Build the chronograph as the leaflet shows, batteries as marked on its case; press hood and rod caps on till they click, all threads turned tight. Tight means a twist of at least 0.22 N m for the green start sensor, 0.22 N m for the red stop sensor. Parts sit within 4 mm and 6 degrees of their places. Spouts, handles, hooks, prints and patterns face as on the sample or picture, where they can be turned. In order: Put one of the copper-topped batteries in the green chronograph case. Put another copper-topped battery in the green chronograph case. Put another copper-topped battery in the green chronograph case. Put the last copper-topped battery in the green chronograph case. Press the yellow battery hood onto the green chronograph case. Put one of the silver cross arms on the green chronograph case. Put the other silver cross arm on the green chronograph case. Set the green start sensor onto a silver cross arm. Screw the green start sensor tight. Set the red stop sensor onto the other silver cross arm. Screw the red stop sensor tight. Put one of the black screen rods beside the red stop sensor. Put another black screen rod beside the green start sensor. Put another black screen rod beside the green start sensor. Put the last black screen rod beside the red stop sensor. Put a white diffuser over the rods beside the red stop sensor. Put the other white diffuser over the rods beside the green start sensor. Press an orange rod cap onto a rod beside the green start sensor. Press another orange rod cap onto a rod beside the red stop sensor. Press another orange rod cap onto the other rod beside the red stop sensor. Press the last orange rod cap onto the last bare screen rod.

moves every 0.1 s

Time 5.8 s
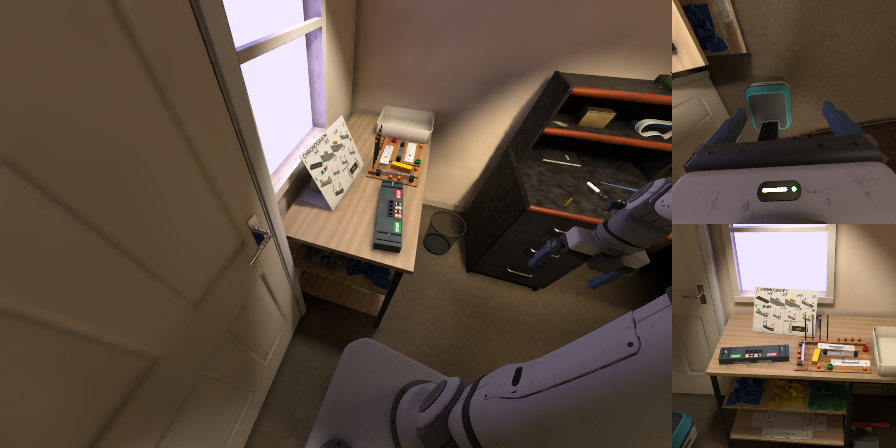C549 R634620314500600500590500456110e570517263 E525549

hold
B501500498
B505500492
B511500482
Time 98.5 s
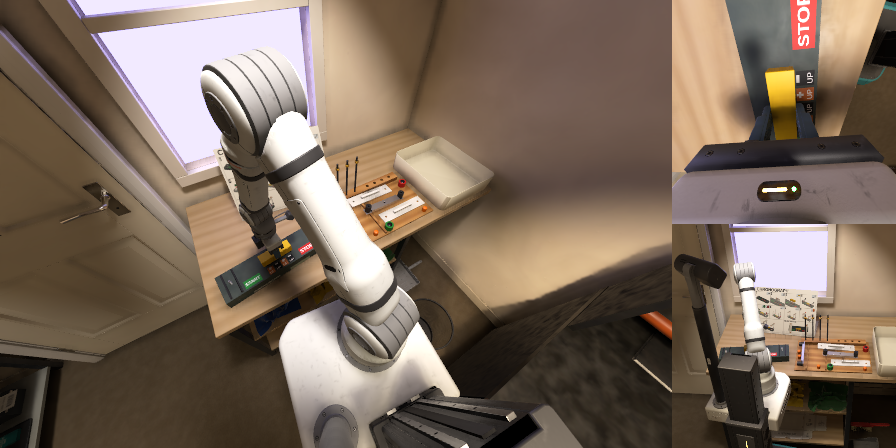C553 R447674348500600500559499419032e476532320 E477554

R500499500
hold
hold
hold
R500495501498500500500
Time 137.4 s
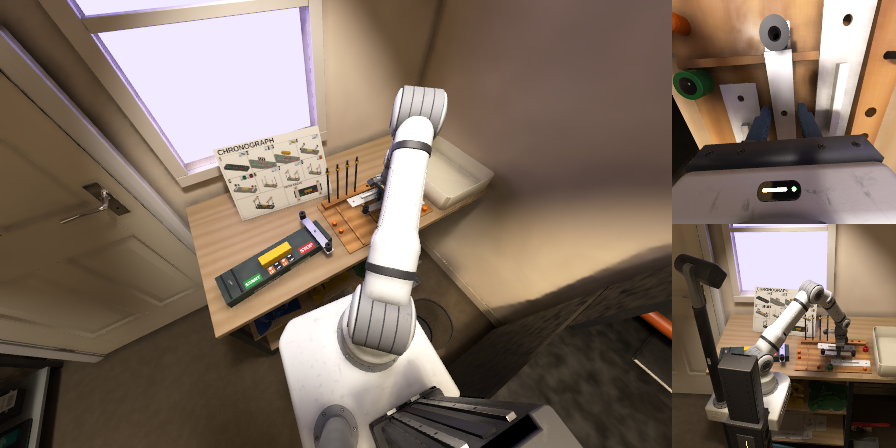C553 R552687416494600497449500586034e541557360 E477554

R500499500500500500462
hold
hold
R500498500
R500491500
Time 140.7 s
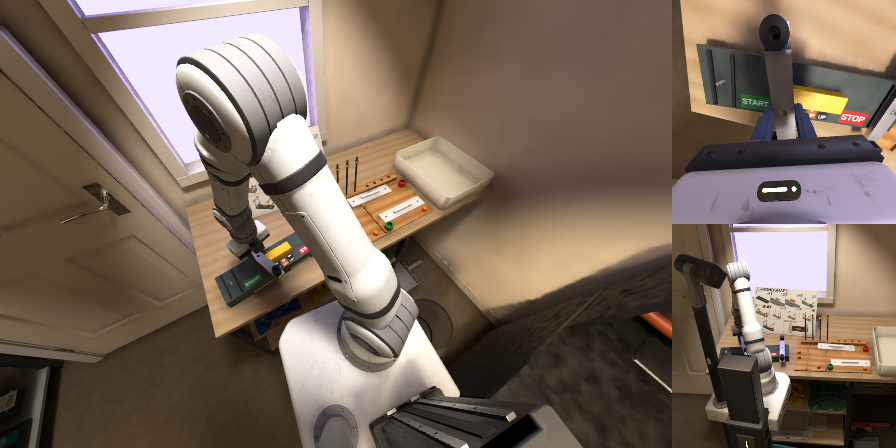C553 R434664337499600500564500576030e477526309 E477554

R455499471500514500500
R456499471500513499500
R459500473499512500500
R468505479499509500500
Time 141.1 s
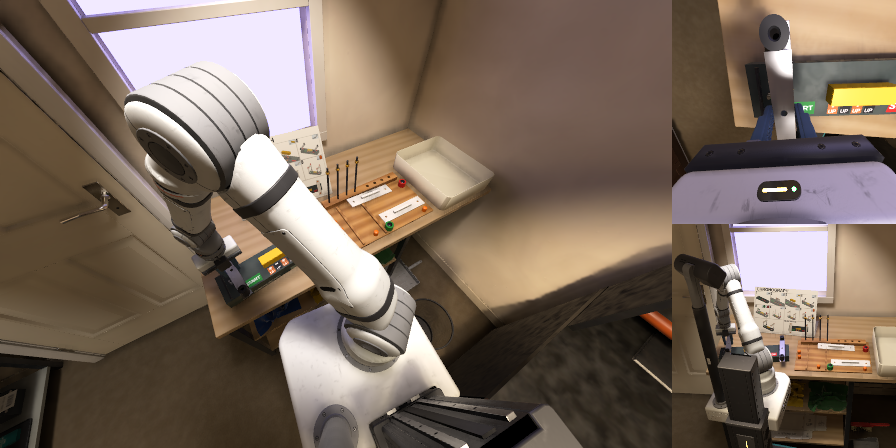C553 R416664325500600500578500563030e468530303 E477554

R479509486500506500500
R489511494
R496510498500501501500
R499506500
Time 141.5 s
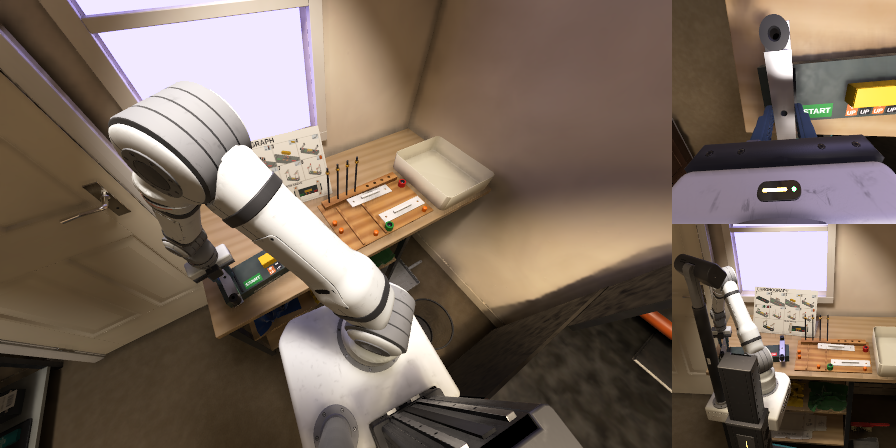C553 R412669323500600500580500560030e462534302 E477554

R500503500
hold
hold
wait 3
R500504501
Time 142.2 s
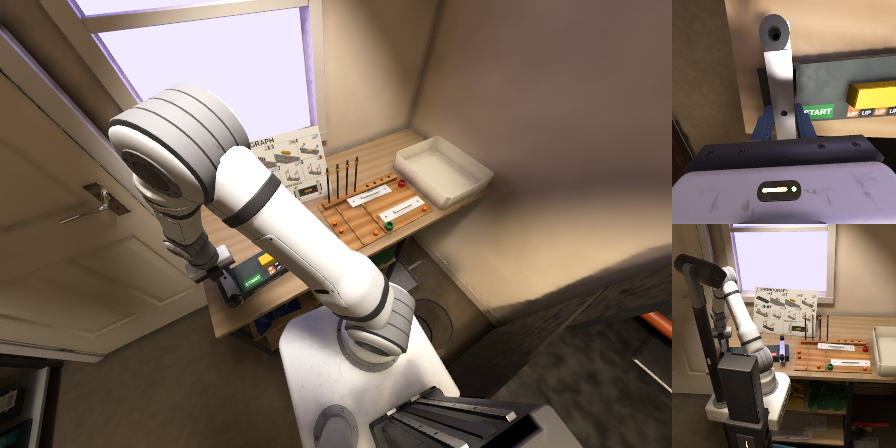C553 R412669323499600500580500560030e461534302 E477554

R500510502499501500500
R500513501
R500512500
R501511500
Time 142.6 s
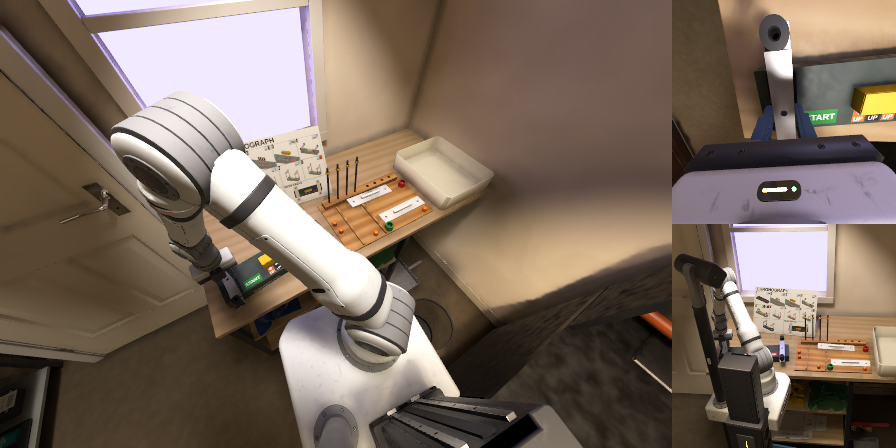C553 R412674323500600499581501559030e458537304 E477554

R500512500
R500511500
R500509500
hold
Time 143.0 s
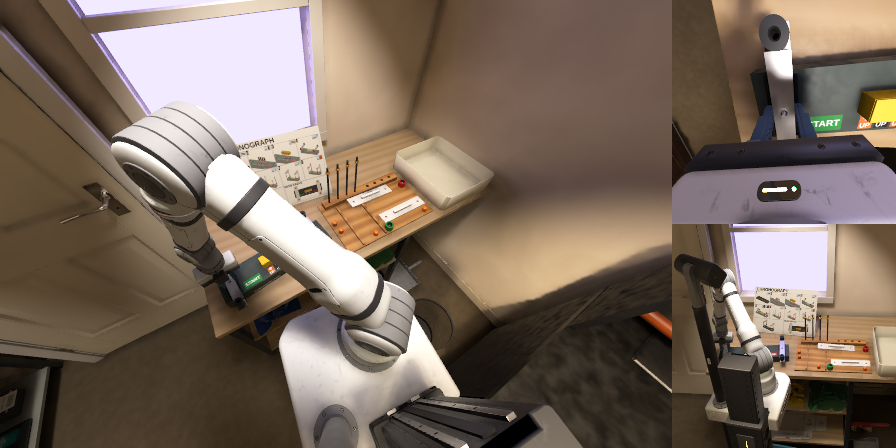C553 R412679323499600500581501559030e455540305 E477554

hold
R500501500500500500513
hold
hold
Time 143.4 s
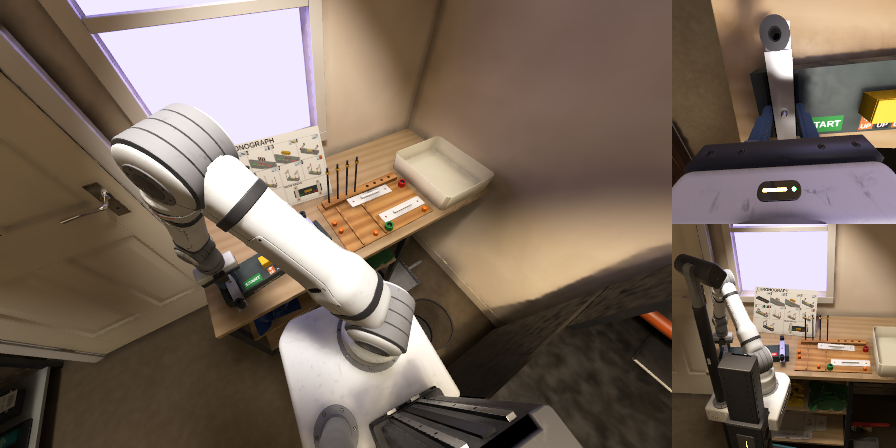C553 R412679323499600500581500559038e455540305 E477554

R501501501
R501499501
R501493501
R501484501500500500507
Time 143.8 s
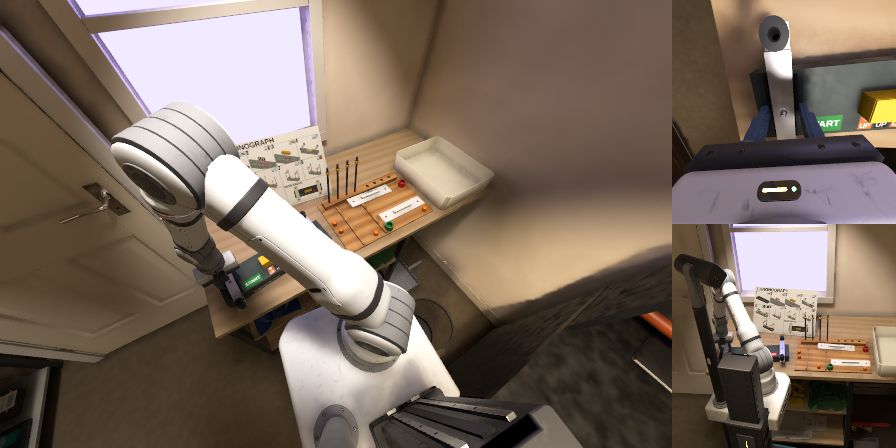C553 R412678323500600500581501559043e456540304 E477554

R508475503500502500500
R517470507500506500500
R529470513500510500500
R539473517500513500500
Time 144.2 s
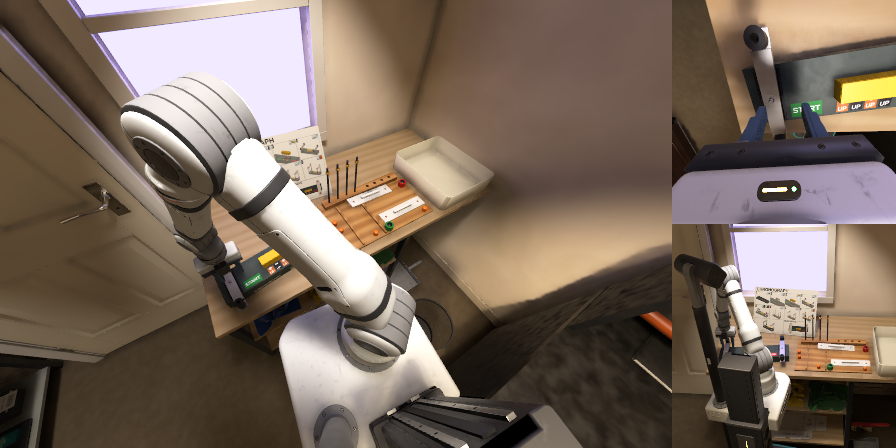C553 R419667326499600500585501552050e467531304 E477554

R544475519500514499500
R545476520500514499500
R546478520500514499500
R547480521500515499500
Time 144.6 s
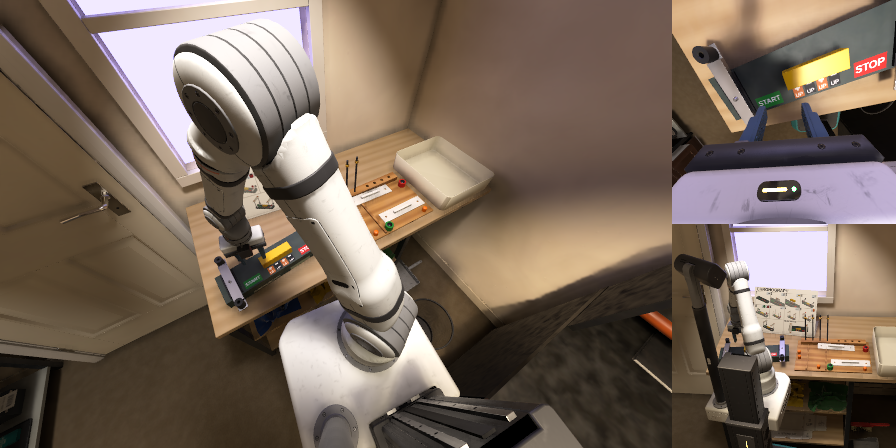C553 R439656334500600500594501533050e483522304 E477554

R548487521500515499500
R549494522500515500500
R550502522500515500500
R550508522501515499500
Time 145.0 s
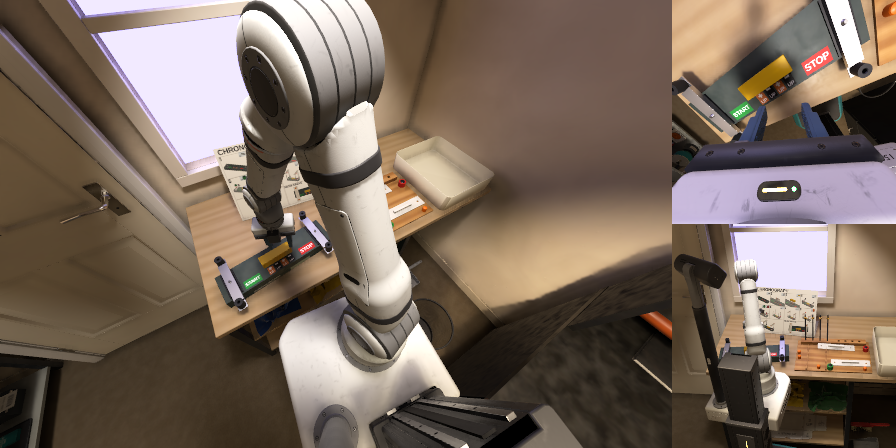C553 R460653343499600499599501511050e496518305 E477554

R549511523501515499500
R549511523500515499500
R550512522500515499500
R550512522501514499500
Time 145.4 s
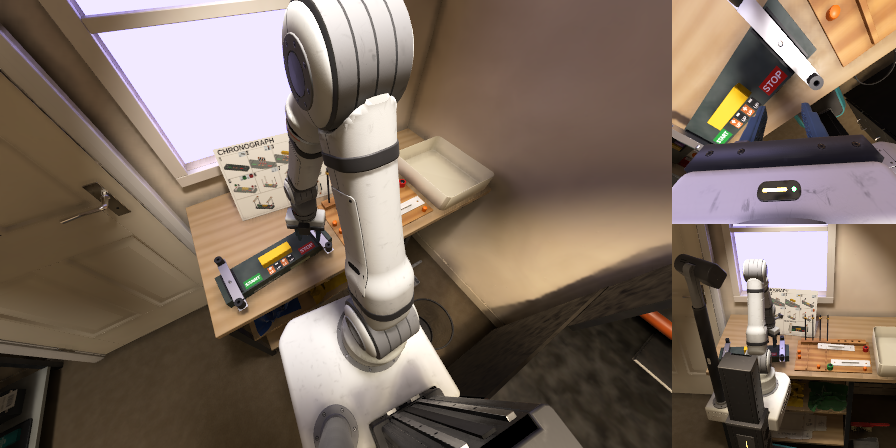C553 R481658353499600500599501489050e503519312 E477554

R550512522500514499500
R549511523500515499500
R549511524501515499500
R550512523501514499500
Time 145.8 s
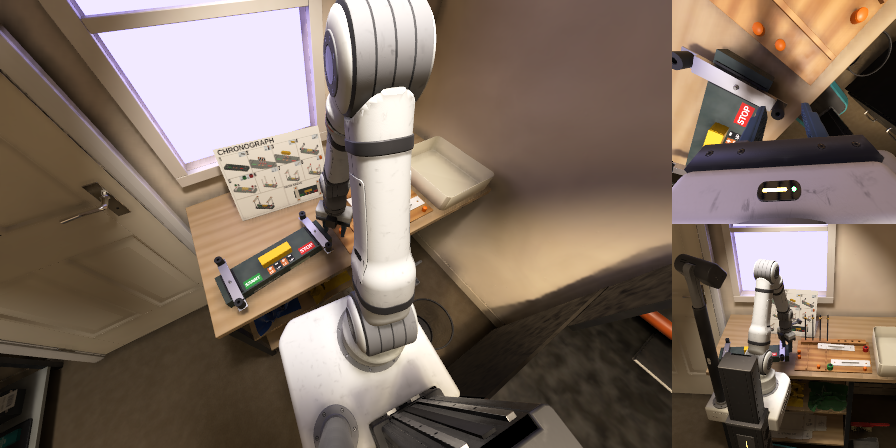C553 R502663362500600500595500467050e511521321 E477554

R550512522500514500500
R550512523500515500500
R550512523500515499500
R550512523500514499500
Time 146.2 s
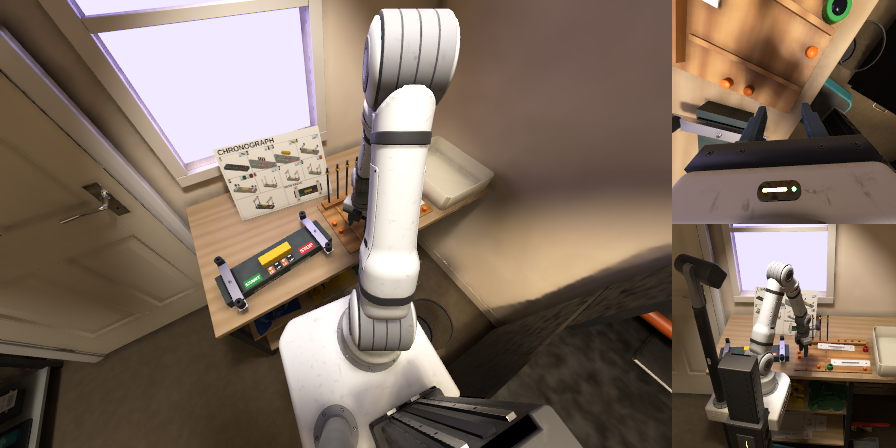C553 R524667371499600499585500448050e522525330 E477554

R550511523500514499500
R550511523501515499500
R548511522501514499500
R545512521500513499500
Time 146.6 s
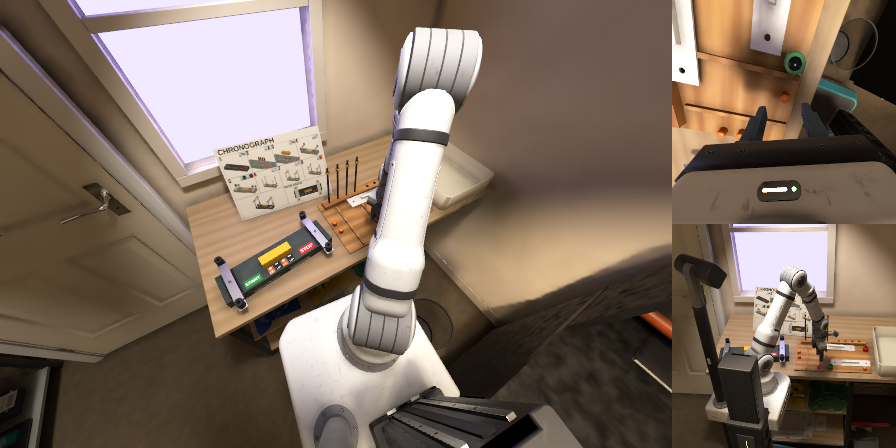C553 R545672380500600500572500431050e535531337 E477554

R535513517500510499500
R524514511500507499500
R512513506
R504511502500501500500
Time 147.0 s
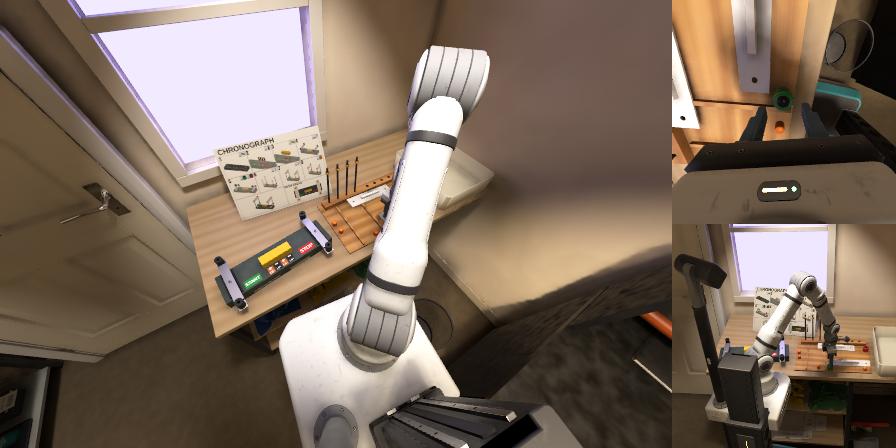C553 R556678385500600499564499423050e542538343 E477554

R501507501
R500504500
hold
hold
